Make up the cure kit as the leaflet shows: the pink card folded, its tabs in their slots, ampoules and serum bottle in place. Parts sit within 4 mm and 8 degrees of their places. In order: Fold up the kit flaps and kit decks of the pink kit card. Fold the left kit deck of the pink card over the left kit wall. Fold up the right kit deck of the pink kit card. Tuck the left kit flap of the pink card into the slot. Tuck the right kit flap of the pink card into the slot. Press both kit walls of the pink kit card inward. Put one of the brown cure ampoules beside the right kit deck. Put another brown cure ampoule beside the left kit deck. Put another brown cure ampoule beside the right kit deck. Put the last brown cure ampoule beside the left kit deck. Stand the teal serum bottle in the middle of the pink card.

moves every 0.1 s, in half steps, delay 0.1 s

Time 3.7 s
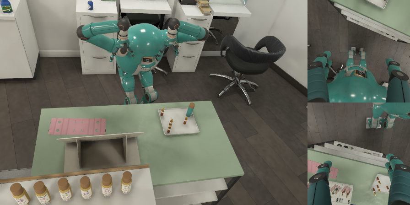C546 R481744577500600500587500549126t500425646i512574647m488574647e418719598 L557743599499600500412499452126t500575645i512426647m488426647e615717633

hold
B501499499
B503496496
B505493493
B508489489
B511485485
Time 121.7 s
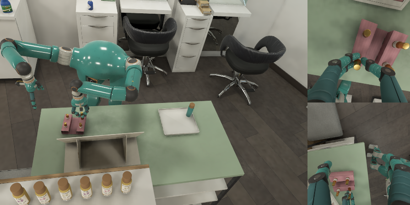C546 R364780506506599508491492599126t500425645i512574647m488574647e315733560 L428799495502600497405501467005t500513645i512496647m488485646e501747497

L501510497
L500512500
L500512500
L500512500
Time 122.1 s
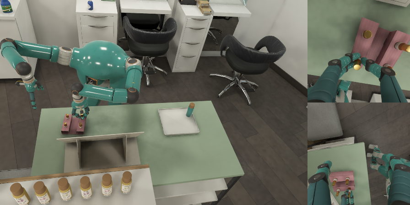C546 R364780506506599508491492599126t500425645i512574647m488574647e315733560 L429801495501600499405501467005t500513645i512496647m488485646e502749497

L500512500
L500512500
L500512500
L500510500
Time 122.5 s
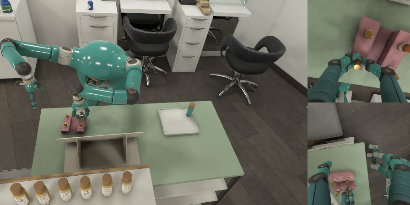C546 R364780506506599508491492599126t500425645i512574647m488574647e315733560 L428804495501600499405501467005t500513645i512496647m488486646e502750497

L500500500t500491496i500501499m500512495
Lt500490496
L500500500
hold
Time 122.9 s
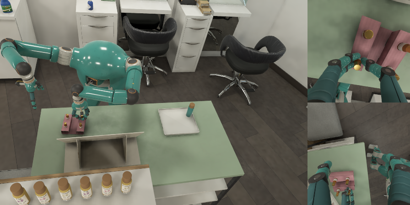C546 R364780506506599508491492599126t500425645i512574647m488574647e315733560 L428804495501600499405501467005t500512645i512496646m488486646e502750497

Lm500513495
hold
Lt500493497m500510496
Lt500498499i500501500m500503499
Lt500501500i500499500m500499500
Lt500502500i500498500m500498500
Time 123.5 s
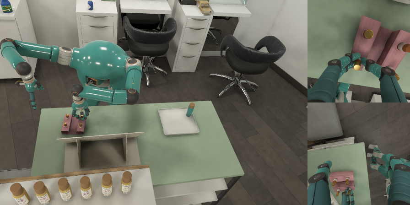C546 R364780506506599508491492599126t500425645i512574647m488574647e315733560 L428804495501600499405501467006t500513645i512496646m488485646e502750497

Lt500503500i500496500m500497500
Lt500504500i500495500m500497500
Lt500503500
Lt500501500
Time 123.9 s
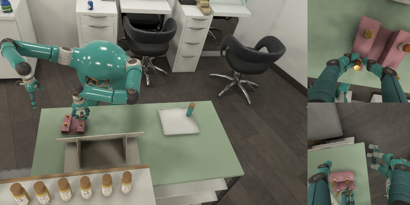C546 R364780506506599508491492599126t500425645i512574647m488574647e315733560 L428804495501600499405501467013t500517645i512492646m488481646e502750497

Lt500503500i500489500m500497500
L500496500t500507500i500486500m500495500
L500488500t500504500i500491500m500499500
L502468499t500509500i500489500m500494500
